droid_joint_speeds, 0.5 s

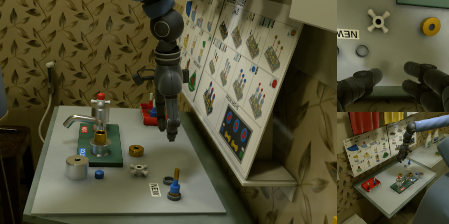R joints 125 34 -114 113 -66 20 63, 728 -99 129, 10 14 -99, -29 95 10, 30, tips 0 -27 176, 15 26 178, -15 25 178. Torso joints 506. Camera 816 -1072 510, -9 94 -33, 99 13 10

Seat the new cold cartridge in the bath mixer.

[0.05, 0.23, -0.17, -0.11, -0.04, 0.00, -0.40, 0.80, 0.000, 0.000, 0.000, 0.000, 0.000, 0.000, 0.000, 0.000, 0.000, 0.000]
